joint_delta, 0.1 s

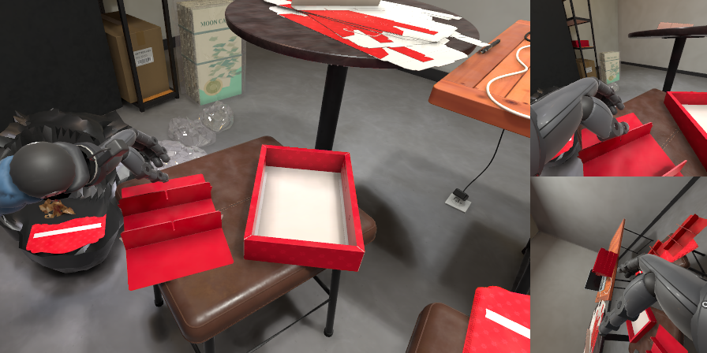R joints 82 2 -58 133 3 -83 153, 532 135 931, 24 96 14, 94 -19 -28, 96, tips 17 -13 122, 29 106 124, 6 107 125, -18 107 121. L joints 13 10 21 129 -42 -93 102, 453 560 571, 45 46 -77, 51 -84 -21, 25, tips 17 -26 124, 25 -67 124, 6 -68 125, -15 -69 121. Torso joints 45. Camera 768 115 975, -19 75 -63, 96 28 4

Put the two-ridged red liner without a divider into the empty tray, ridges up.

L514509476481478466550499t500500500i500500500m500500500r500500500
